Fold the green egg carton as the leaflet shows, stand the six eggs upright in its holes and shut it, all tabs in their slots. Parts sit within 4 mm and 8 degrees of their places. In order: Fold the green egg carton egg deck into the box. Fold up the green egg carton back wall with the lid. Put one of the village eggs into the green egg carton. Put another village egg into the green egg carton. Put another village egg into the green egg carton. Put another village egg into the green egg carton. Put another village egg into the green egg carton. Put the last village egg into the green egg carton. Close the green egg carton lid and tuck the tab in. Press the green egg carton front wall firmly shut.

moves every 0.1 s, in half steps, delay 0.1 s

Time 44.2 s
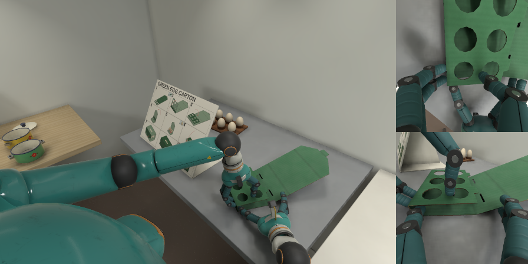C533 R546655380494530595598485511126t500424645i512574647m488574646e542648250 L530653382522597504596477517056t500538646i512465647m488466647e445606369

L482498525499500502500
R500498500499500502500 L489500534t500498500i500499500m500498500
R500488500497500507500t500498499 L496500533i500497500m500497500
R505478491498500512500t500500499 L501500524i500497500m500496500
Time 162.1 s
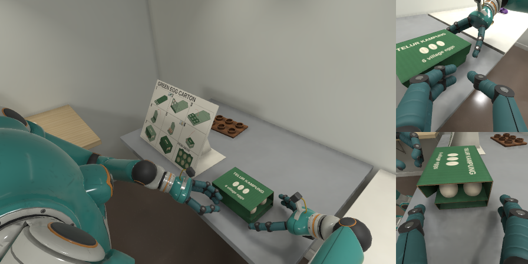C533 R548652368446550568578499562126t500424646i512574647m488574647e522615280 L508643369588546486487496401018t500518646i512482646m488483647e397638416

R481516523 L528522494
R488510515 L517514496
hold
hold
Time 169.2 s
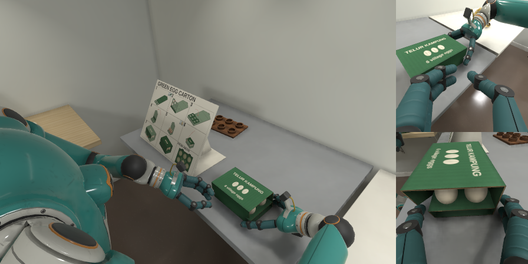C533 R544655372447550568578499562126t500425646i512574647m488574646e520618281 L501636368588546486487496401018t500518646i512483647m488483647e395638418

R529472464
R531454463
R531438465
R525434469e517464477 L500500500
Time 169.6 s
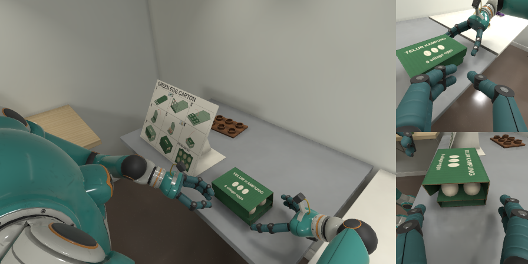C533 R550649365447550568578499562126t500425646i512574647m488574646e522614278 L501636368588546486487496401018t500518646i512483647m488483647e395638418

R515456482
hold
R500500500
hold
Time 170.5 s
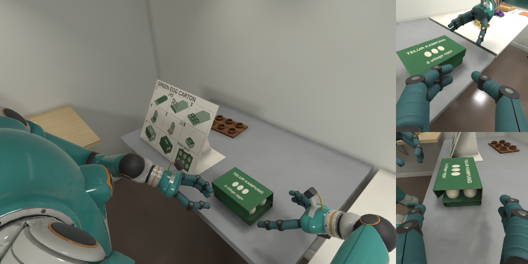C533 R553640360447550568578499562126t500425646i512574647m488574646e525609275 L500634368588546486487496401038t500529646i512474647m488473647e395638418

L484476492
L483476494
L485478494
L485478494
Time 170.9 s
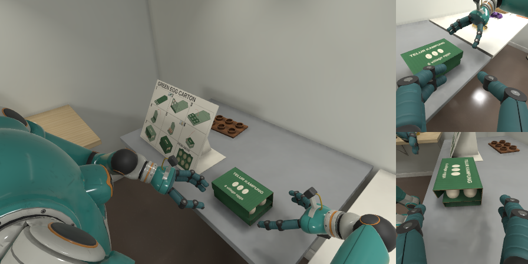C533 R553640360447550568578499562126t500425646i512574647m488574646e525609275 L496629366588546486487496401055t500536646i512465647m488464647e396638418

L491486496
hold
hold
hold
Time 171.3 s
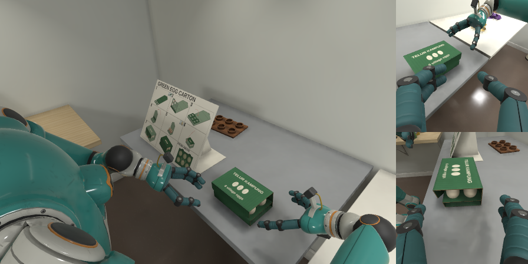C533 R553640360447550568578499562126t500425646i512574647m488574646e525609275 L494625365588546486487496401055t500536646i512465647m488464647e397637417

hold
hold
hold
hold
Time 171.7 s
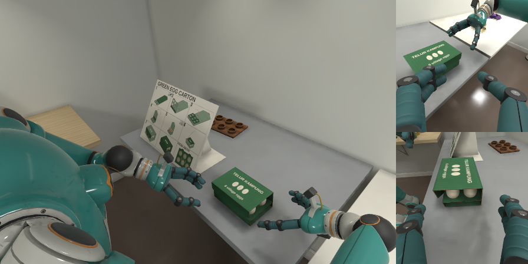C533 R553640360447550568578499562126t500425646i512574647m488574646e525609275 L494625366588546486487496401055t500536646i512465647m488464647e397637417

hold
hold
hold
hold
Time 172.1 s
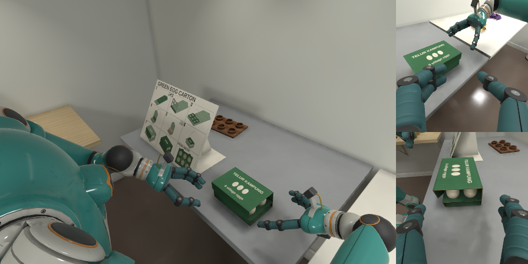C533 R553640360447550568578499562126t500425646i512574647m488574646e525609275 L494625366588546486487496401055t500536646i512465647m488464647e397637417

done
